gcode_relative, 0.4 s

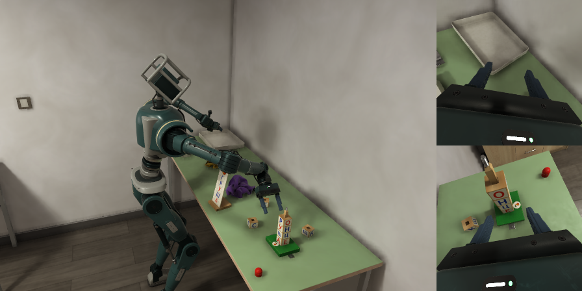R 436 -516 153, -3 -72 -69, -100 4 0, 70. L 524 435 226, 62 53 -57, 66 -75 1, 70. Base. Camera -297 -1579 1013, 35 85 -39, 93 -38 2

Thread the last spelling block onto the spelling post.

T1 G91 G1 X-32.3 Y79.9 Z-52.6 A-0.4 B0.1 C-4.6 S70.4
